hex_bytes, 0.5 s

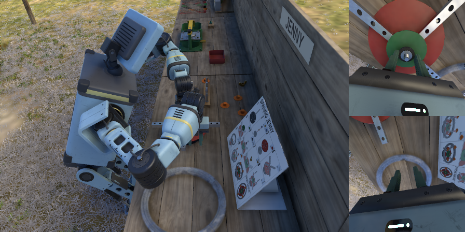R 26 765 778, 0 100 0, 100 0 -8, 34. L -13 840 1035, -1 100 -1, 42 -1 -91, 42. Base. Camera 1811, -5 62 78, 100 8 0

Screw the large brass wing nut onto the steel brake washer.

800800800800800800B1A8A465C6498028037939ED800800800
